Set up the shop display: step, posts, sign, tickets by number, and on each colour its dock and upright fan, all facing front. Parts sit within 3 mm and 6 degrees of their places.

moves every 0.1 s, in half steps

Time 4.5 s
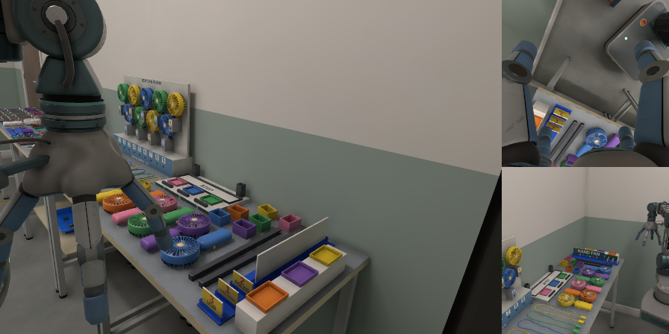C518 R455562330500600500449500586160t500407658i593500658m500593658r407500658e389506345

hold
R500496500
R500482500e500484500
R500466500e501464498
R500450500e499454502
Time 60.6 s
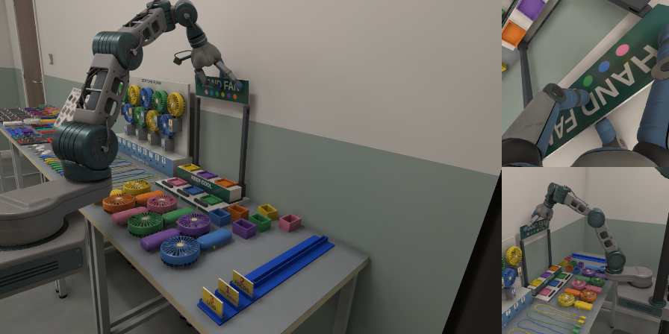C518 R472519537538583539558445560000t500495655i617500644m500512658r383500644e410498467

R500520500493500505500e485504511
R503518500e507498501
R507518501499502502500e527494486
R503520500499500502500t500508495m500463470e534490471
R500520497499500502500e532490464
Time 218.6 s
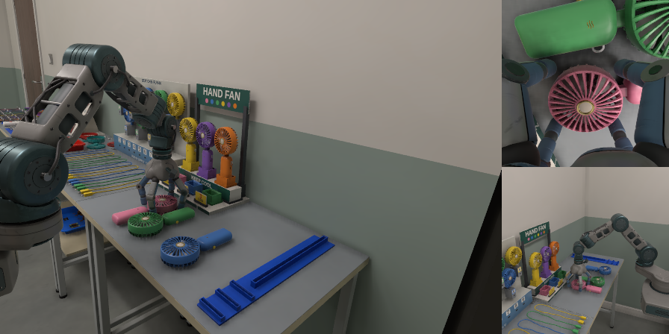C518 R435614482500600500402500518108t500436657i563500657m500563658r436500658e415509426

hold
Rt500505500i495500500m500495500r505500500
Rt500505500i495500500m500495500r505500500
Rt500505500i495500500m500495500r505500500
Rt500505500i495500500m500495500r505500500
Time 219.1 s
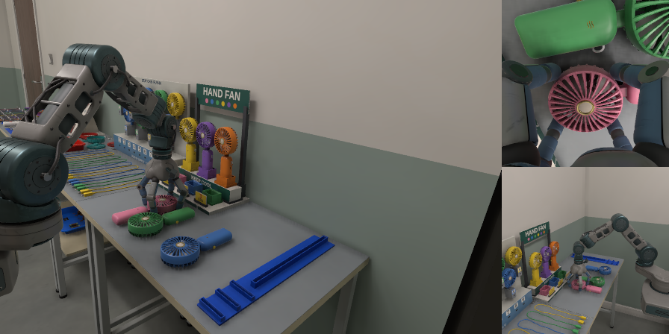C518 R435614482500600500402500518093t500444657i556500658m500556658r444500658e415509426

Rt500500501i495500500m500499500r505500500
Rt500501500i499500500m500498500r501500500
Rt500514497i480500496m500479496r520500496
Rt500528493i460500488m500460488r539500488
Rt500535489i448500479m500448479r552500479
hold
R500494500r550500480
R500468500501500499500
R499438501504500496500
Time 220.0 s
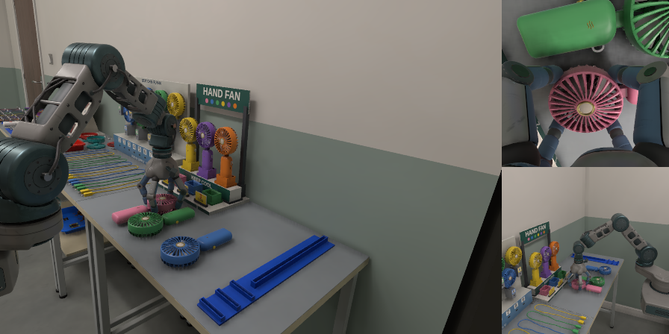C518 R435612482500600500402500518088t500447657i554500657m500554657r447500657e414508425

R495416512516500482500
R491408527533500468500
R487406534542500457500
R489410539546500453500
R489416541548500452500
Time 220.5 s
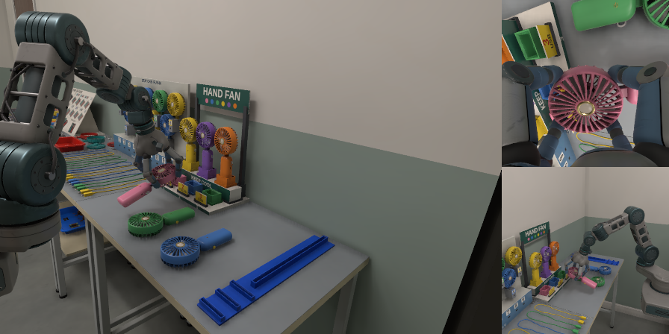C518 R434588490529591529405523522088t500447657i554500657m500554657r447500657e402496409

R487420546548500452500
R486426553549500453500
R486434558551500452500
R487442564549500450500e454528553
R485446571549500450500
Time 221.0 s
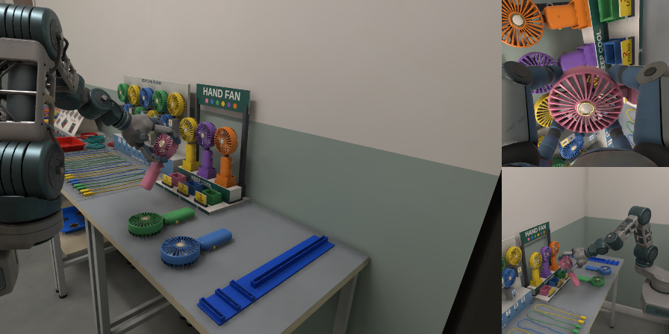C518 R431568505561549562421548538088t500447657i553500657m500554657r447500657e391496410

R485456584548500452500
R482468601545500455500
R490494605536500465500
R502518598525500477500
R517532570512500487500
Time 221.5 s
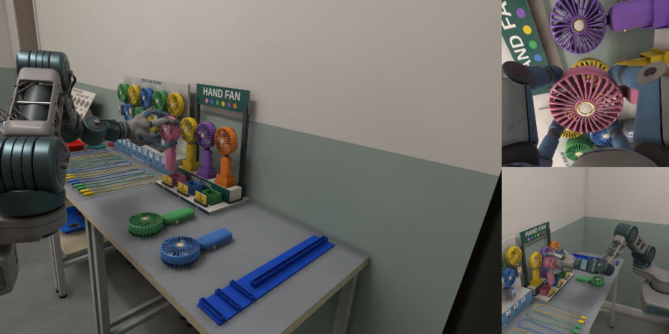C518 R429561530570503572439556557088t500447657i554500657m500554657r447500657e380516439

R523534543
R519520518501500499500
R509510505
hold
R500500500
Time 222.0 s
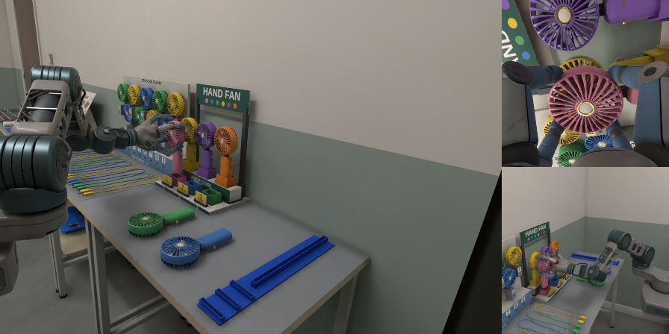C518 R432565535570500572441556558088t500447657i554500657m500554657r447500657e381522445

R503502500
R504510501497500503500
R507520504495500506500
R507524507495500506500
R509528508495500506500
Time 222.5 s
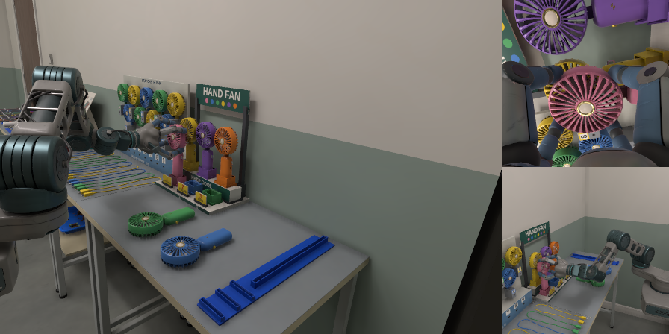C518 R433570537570504572439556556088t500447657i554500657m500554657r447500657e381522446

R509532508493500507500
R509534505495500506500
R500526500499500501500
R491516492504500496500
R485510486508500491500
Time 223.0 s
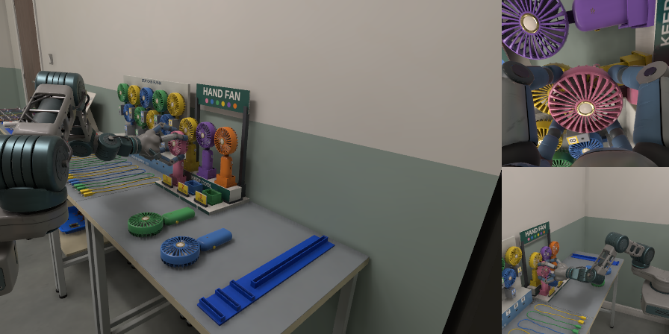C518 R434576536570505571439556556088t500447657i553500657m500554657r447500657e381525448

R485510486508500491500
R490508490
hold
hold
hold
R499508499499500501500t500518497i473500494m500472494r527500494
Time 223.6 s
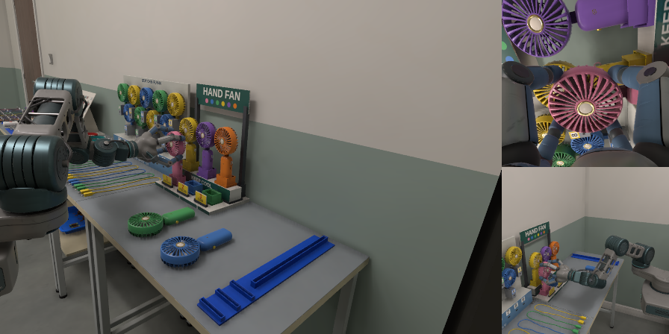C518 R432576535570500571441556558087t500447657i553500657m500554657r447500657e379529449

Rt500501500i500500501m500501500r500500499
Rt500498500i502500500m500502500r498500500
R500506500t500496500i504500500m500504500r496500500
Rt500492500i509500499m500509500r492500500
Rt500491500i508500500m500508500r493500500
